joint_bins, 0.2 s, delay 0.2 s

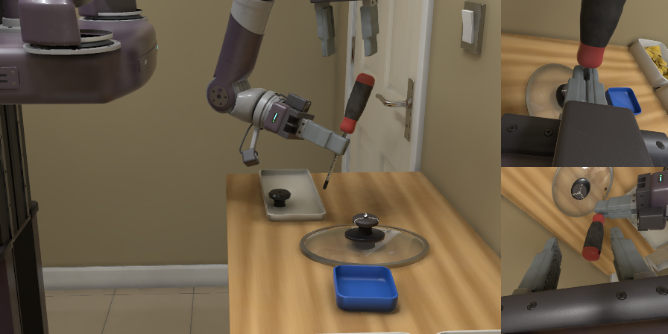R joints -14 17 17 100 0 38 -41, 464 -89 335, 13 3 -99, -82 57 -9, 60. L joints -32 63 23 111 2 -90 17, 462 -53 167, 82 -48 -31, -41 -87 27, 5. Torso joints 931. Base. Camera 266 -1125 476, 4 95 -31, 100 -4 0

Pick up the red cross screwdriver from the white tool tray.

128 128 128 128 128 128 128 163 125 135 128 117 127 117 112 0 128 128 128 128
